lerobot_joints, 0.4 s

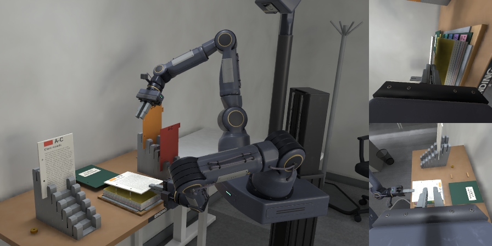R joints 9 0 -19 110 30 49 92, 439 -319 351, 53 42 -74, 62 -79 -1, 14. L joints 5 96 22 109 139 72 -138, 417 -159 86, 62 -78 -6, -4 4 -100, 3. Torso joints 577. Base. Camera 718 1175 746, -29 -92 -27, -95 29 4
{"right_j1.pos": 9.1, "right_j2.pos": 0.4, "right_j3.pos": -19.5, "right_j4.pos": 109.8, "right_j5.pos": 30.4, "right_j6.pos": 48.8, "right_j7.pos": 91.6, "right_grip.pos": 13, "left_j1.pos": 5.4, "left_j2.pos": 96.0, "left_j3.pos": 21.8, "left_j4.pos": 108.9, "left_j5.pos": 139.5, "left_j6.pos": 72.0, "left_j7.pos": -137.7, "left_grip.pos": 3, "t1.pos": 576.7, "forward.pos": 0.0, "left.pos": 0.0, "turn_left.pos": 0.0}

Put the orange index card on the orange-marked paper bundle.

{"right_j1.pos": 16.8, "right_j2.pos": 2.7, "right_j3.pos": -26.3, "right_j4.pos": 97.0, "right_j5.pos": 34.6, "right_j6.pos": 65.7, "right_j7.pos": 82.4, "right_grip.pos": 13, "left_j1.pos": 5.6, "left_j2.pos": 96.6, "left_j3.pos": 21.4, "left_j4.pos": 108.0, "left_j5.pos": 139.2, "left_j6.pos": 72.2, "left_j7.pos": -137.4, "left_grip.pos": 0, "t1.pos": 576.6, "forward.pos": 0.1, "left.pos": 0.0, "turn_left.pos": 0.0}
